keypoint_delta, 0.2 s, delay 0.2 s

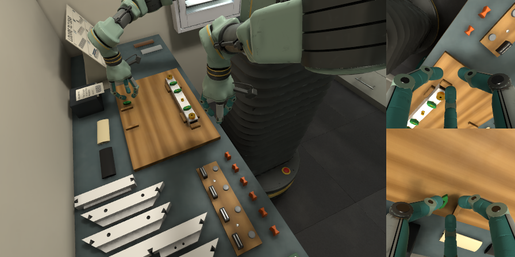R -311 533 647, 1 100 0, 23 0 -97, 26, tips 0 -21 147, 18 11 147, -18 10 146. L 39 463 437, 0 100 0, 1 0 -100, 26, tips 0 21 147, 18 -11 147, -18 -11 146. Base. Camera 1368, -6 77 64, 100 8 0

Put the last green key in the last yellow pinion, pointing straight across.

R480508498500501496497500504t500501500i500500500m500500500 L500500500500500505500500496t500500500i499500500m501500500 B500500500
